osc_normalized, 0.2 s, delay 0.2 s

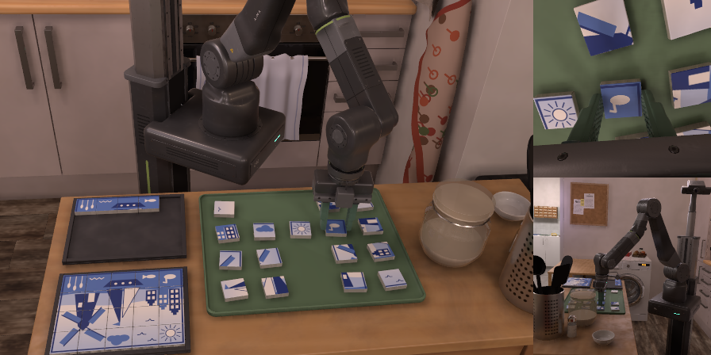R 448 -283 23, 0 0 -100, 90 43 0, 41. Base. Camera 659 -1194 825, -30 74 -60, 91 41 6

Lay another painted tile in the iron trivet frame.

[-0.025, -0.003, 0.088, 0.000, 0.000, 0.000, 0.97, 0.000, 0.000, 0.000]
